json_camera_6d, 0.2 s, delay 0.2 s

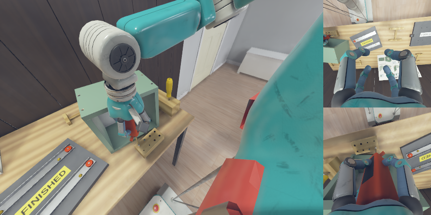R -92 51 332, -6 66 75, -98 -17 7, 34, tips 0 -25 120, 24 0 121, 0 23 122, -24 0 122. L -394 33 -117, 1 70 71, -5 71 -70, 48, tips 0 31 123, 31 0 123, 0 -30 123, -30 0 123. Base. Head -46 46. Camera 461, 0 -70 -72
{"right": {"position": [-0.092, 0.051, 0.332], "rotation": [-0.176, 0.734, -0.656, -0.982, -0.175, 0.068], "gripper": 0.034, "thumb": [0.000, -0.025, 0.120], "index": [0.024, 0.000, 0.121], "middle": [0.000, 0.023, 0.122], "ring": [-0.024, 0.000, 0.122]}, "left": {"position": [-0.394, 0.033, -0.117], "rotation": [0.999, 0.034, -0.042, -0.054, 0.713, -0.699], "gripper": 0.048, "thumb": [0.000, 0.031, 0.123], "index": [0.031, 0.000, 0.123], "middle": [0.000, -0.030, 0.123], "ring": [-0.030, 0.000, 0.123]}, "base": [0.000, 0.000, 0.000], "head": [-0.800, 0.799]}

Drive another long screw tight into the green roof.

{"right": {"position": [-0.091, 0.043, 0.325], "rotation": [-0.178, 0.733, -0.656, -0.982, -0.173, 0.074], "gripper": 0.019, "thumb": [0.000, 0.016, 0.089], "index": [-0.024, 0.000, 0.072], "middle": [0.000, -0.026, 0.069], "ring": [0.026, 0.000, 0.068]}, "left": {"position": [-0.395, 0.033, -0.116], "rotation": [0.999, 0.034, -0.042, -0.054, 0.712, -0.700], "gripper": 0.048, "thumb": [0.000, 0.031, 0.123], "index": [0.031, 0.000, 0.123], "middle": [0.000, -0.031, 0.123], "ring": [-0.031, 0.000, 0.123]}, "base": [0.000, 0.000, 0.000], "head": [-0.799, 0.799]}
